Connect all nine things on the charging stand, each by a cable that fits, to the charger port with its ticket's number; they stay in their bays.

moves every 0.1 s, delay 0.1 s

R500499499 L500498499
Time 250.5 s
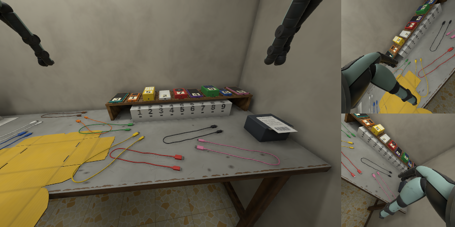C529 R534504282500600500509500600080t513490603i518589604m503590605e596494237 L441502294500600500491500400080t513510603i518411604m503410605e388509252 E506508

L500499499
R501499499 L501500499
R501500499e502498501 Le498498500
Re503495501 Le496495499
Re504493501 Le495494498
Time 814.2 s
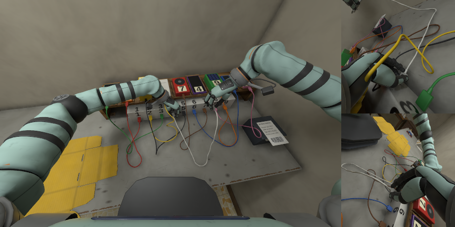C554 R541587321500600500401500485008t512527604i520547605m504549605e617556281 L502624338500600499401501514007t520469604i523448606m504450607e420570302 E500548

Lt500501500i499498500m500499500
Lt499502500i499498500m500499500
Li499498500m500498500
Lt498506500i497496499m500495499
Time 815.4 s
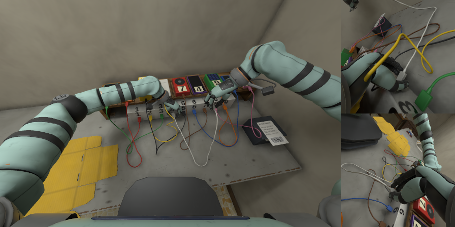C554 R541587321500600500401500485008t513527604i520547605m505548604e617556281 L502625338500600500401500513025t514479604i520441606m505441605e420570302 E500548

hold
Lt495503500i501501500
L498495500500500500500
L499491498500499500500e498491502
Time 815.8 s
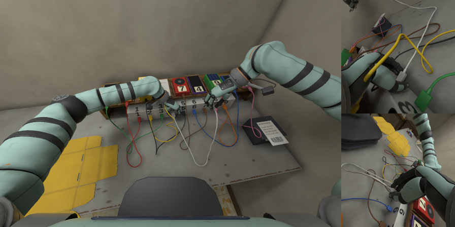C554 R541587321500600500401500485008t513527604i520547605m505548604e617556281 L502625338500600500401500513026t513480605i520441605m505441605e420570302 E500548

Rm500494498 L501487494500498500500i500501500
L504484489500496500500
L507484483499494500500t502499500
L510484481499493500500t504498500
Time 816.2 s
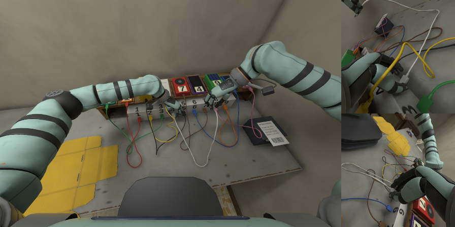C554 R541587321500600500401500485008t513527604i520547605m505548605e617556280 L503620335499600501400499509028t509482605i521442605m505441605e418565302 E500548

L509487483500494500500t504497500
L506490487500496500500
L503494493
L500497498500499499500
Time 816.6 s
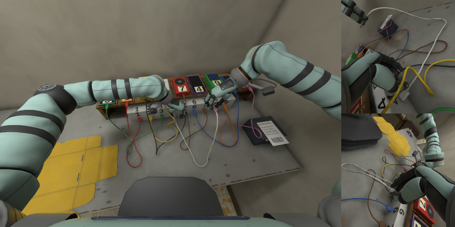C554 R541587321500600500401500485008t513527604i520547605m505548605e617556280 L507615328499600501400499499025t512480605i520442605m505441605e417561303 E500548

L499498499
L499498498500500500500
hold
L499499500t500501500i500499500m500499500
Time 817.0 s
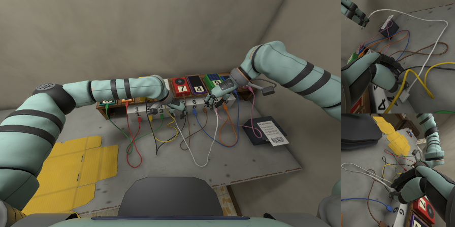C554 R541587321500600500401500485008t513527604i520547605m505548605e617556280 L507614328500600501400500499025t513480605i520442605m505441605e417560303 E500548

L496501505500496500500
L492503510499492500500
L489506514500490499500
L488509515500490499500
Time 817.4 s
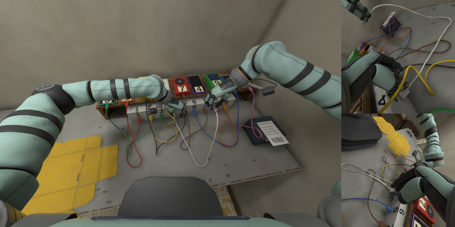C554 R541587321500600500401500485008t513527604i520547605m505548605e617556280 L505615330499600500400499493027t512480605i520442605m505441605e416560303 E500548

L491510510500493500500
L496510504
L499509501
L499509501
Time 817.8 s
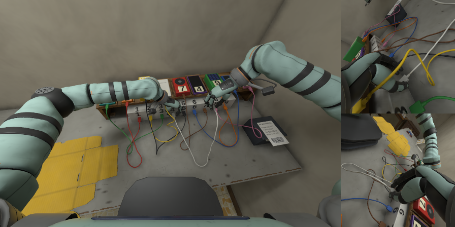C554 R541587321500600500401500485008t513527604i520547605m505548605e617556280 L502620335500600500402500482027t512480605i521441605m505441605e414563302 E500548

L499507501
L499505500
hold
hold
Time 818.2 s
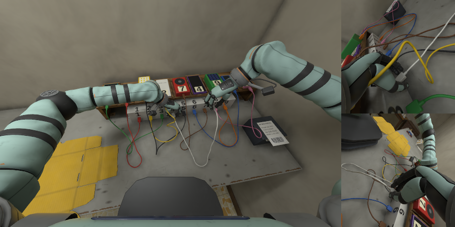C554 R541587321500600500401500485008t513527604i520547605m505548605e617556280 L502624336500600500402500482027t512480605i521441605m505441605e415566302 E500548

L500499499
hold
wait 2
Lt500495500i499505500m500505500
hold
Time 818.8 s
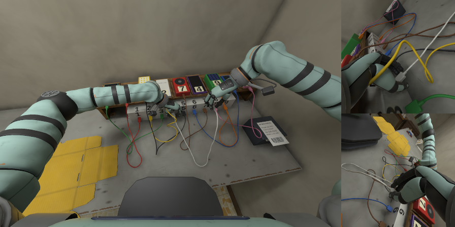C554 R541587321500600500401500485008t513527604i520547605m505548605e617556280 L502625336500600500402500482025t512480605i520442605m505441605e415566302 E500548

Lt500495500i500506500m500505500
Lt500495500i500500499m500505500
Lt500495500i500499500m500505500
Rt501516495m500493496 Lt500495500m500503500
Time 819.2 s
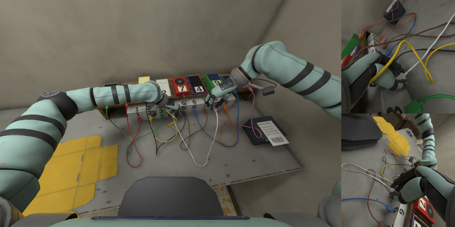C554 R541587321500600500401500485008t513527604i520547605m505548605e617556280 L502624336500600500402500483016t513474605i520446605m505447606e415566302 E500548

Lt501495498i500503499m500503498
Lt502485494i499509498m500508496
Lt503476489i498513495m499513493
Lt503474488i498513495m499514493
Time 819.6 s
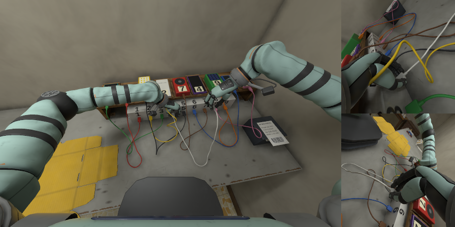C554 R541587321500600500401500485008t513527604i520547605m505548604e617556280 L502625336500600500402500483012t513472604i520447605m505447605e415566302 E500548

hold
Li498513496
hold
hold
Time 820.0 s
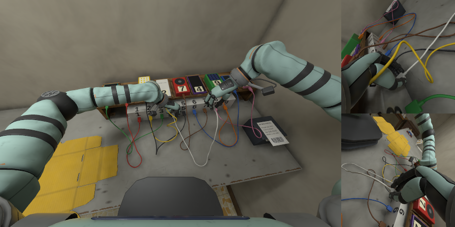C554 R541587321500600500401500485008t513527604i520547605m505548604e617556280 L502625336500600500402500483011t513471604i520447605m505448605e415566302 E500548

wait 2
L499498500
L499498501
Lt502476489
hold
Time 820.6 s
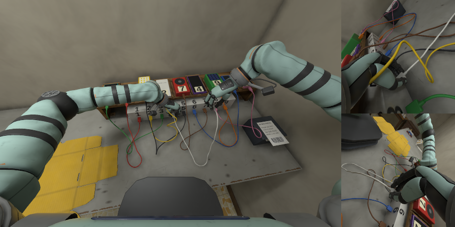C554 R541587321500600500401500485008t513527604i520547605m505548604e617556280 L502624336500600500402500483011t514471604i520447605m505448605e415566302 E500548

hold
L498499501t503468483i498518493m499518491
Rt502517494i498491497m499494497 L497499502t503466481i497519492m499519490
L497499502t503465480i497520492m498520490
L497499503500499500500
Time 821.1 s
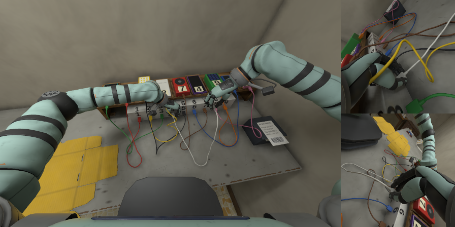C554 R541587321500600500401500485008t513527604i520547605m505548604e617556281 L502625337500600500402500483011t514471604i520448605m508448605e415566302 E500548

L496499504
L495499504t504465479m498522489
L494499504
L494499504
